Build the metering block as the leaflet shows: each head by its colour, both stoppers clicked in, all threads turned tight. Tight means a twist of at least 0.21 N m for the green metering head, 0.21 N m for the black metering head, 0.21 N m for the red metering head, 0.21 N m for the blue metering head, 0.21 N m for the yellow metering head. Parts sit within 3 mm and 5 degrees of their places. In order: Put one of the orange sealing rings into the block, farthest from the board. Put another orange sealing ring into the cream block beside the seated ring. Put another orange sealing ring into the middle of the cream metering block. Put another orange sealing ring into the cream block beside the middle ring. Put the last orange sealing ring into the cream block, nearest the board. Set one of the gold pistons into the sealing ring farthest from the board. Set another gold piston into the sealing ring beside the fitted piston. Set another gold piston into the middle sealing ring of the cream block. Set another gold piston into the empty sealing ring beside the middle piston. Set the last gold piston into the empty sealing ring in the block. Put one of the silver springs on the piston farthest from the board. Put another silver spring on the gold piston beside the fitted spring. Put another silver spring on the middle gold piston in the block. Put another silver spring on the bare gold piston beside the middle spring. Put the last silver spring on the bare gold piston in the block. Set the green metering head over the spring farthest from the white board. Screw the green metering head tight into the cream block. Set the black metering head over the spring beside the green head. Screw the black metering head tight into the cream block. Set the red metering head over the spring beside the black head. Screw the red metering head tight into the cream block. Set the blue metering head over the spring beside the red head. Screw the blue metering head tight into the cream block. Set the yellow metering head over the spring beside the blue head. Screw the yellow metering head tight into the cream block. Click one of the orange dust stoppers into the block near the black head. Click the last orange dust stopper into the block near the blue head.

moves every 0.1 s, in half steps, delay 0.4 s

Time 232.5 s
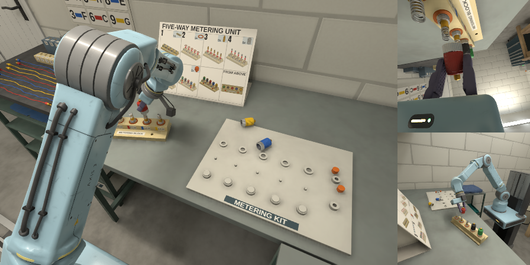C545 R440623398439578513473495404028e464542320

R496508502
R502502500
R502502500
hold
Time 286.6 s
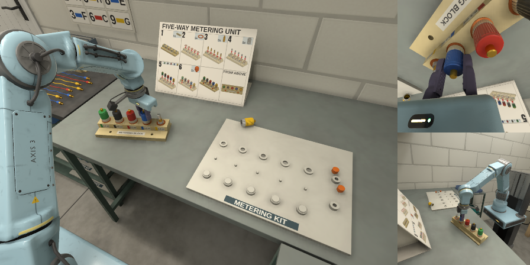C545 R441637405500600499426500567028e418546337

R514500499500612502500
R514500495500612502500
R511500493500610500500
R509500491500610500500
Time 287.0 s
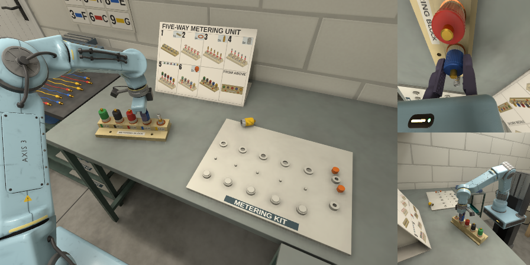C545 R443637406500600499500501600028e410551340

R507500489500610500500
R505500488500612500500e457534512
R503500488500610500500e455540512
R499500486500610500500
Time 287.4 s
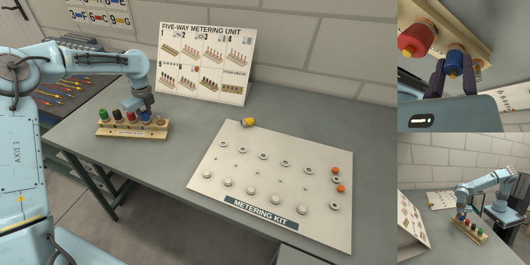C545 R446637405500600500575500566028e403556343

R497500486500612500500
R493500489500610500500
R491500491500604500500
R493500495500570500500
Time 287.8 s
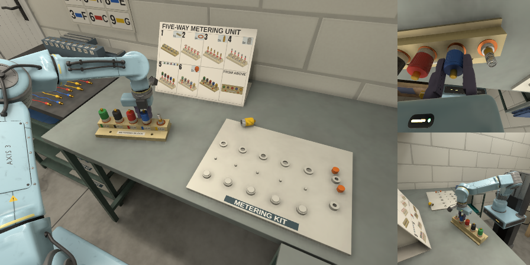C545 R447637403500600500599500487028e394564345

hold
R500500500500504500490
hold
hold
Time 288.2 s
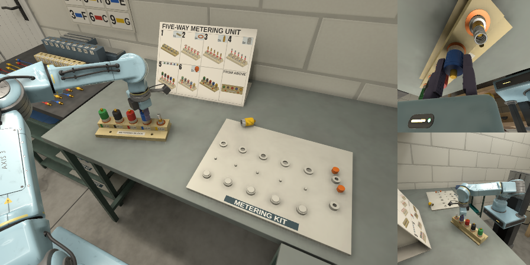C545 R445637400500600500561500421028e385573347

hold
R500500500500498500510
R500500500500500500509
R502500496
R504500496500496500500
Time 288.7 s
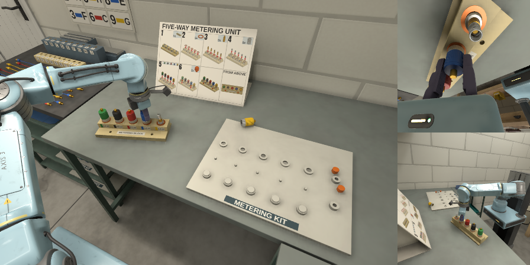C545 R445637400500600500556500417028e384575347

R508500497500476500500
R508500503500450500500
R509500509500422500500
R509500513500400500500
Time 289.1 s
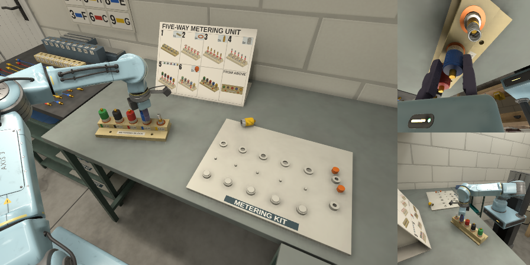C545 R446637400500600500557500418037e384575347

R507500515500392500500
R504500518500390500500
R500500518500390500500e537470493
R495498516502390500500e534474493
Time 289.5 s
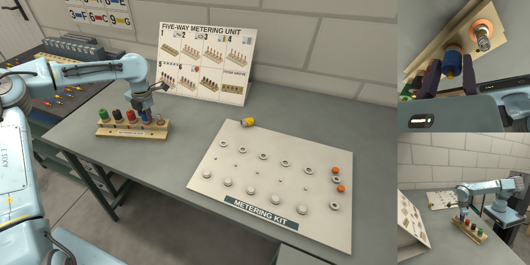C545 R447637401500600500587500451037e389569346

R491500515502390500500e535472491
R489500515500390498500
R487500511500390498500
R485500507500390500500
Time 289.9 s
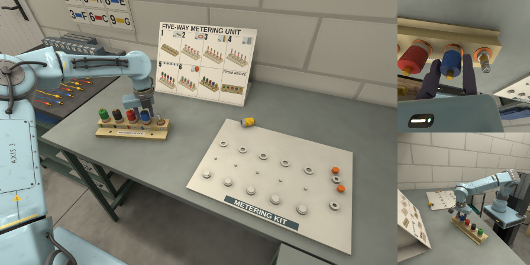C545 R448637404500600500595500533037e398561345

R484498503500390500500
R482500502500390498500
R482500498500390498500
R483500493500390498500
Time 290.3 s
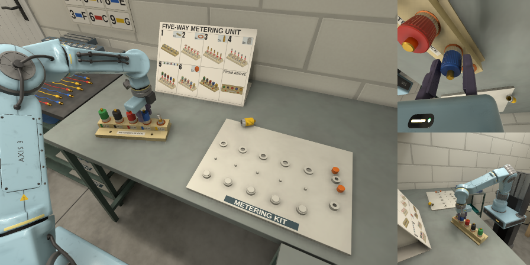C545 R445637407500600500538500592037e405555342

R487500489500390500500
R489500487500390500500
R491500487500392498500e525482484
R493500485500390498500e525484484
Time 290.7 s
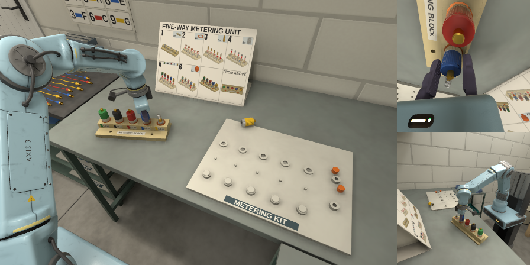C545 R441637407500600500456500590037e413550339

R496500482500390498500
R502500482500390498500
R504500482500390498500
R509500485500388498500
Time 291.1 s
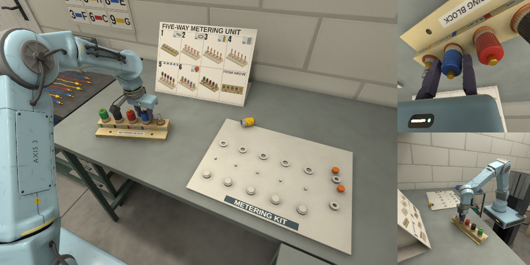C545 R439637404500600500404500528037e420545336

R513500487498390500500
R513500489500390500500
R515500493500392498500
R516500497500392498500
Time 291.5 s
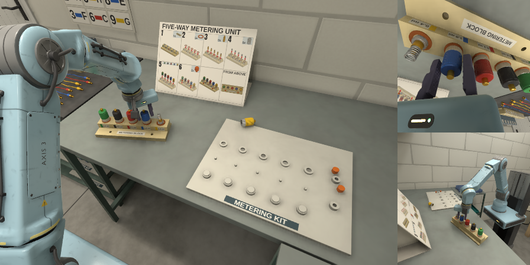C545 R440638400500600500416500446037e428542332

R518500500500390500500
R518500502500394500500e534504497
R510500505500420498500e522506500
R503500506500450498500e516506503
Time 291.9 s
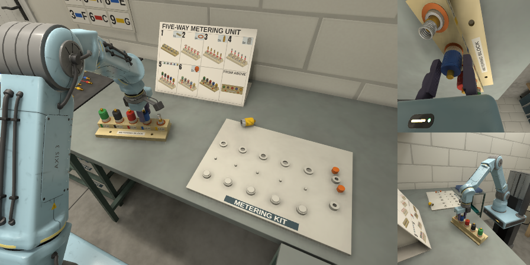C545 R443637398500600500484500401037e437541330

R502500504500472500500
R502500502500484500500
R502502502500492500500
hold
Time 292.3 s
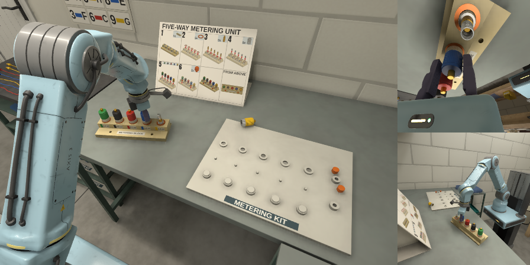C545 R445638399500600500550500414037e445542329

R500500500
hold
R500498500500500500483
R500500500
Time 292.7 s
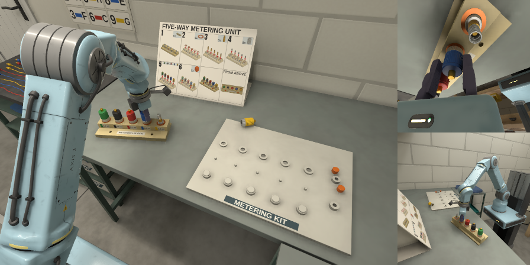C545 R446638399500600500560500420037e446543329

hold
hold
hold
hold
R502500498498504500500
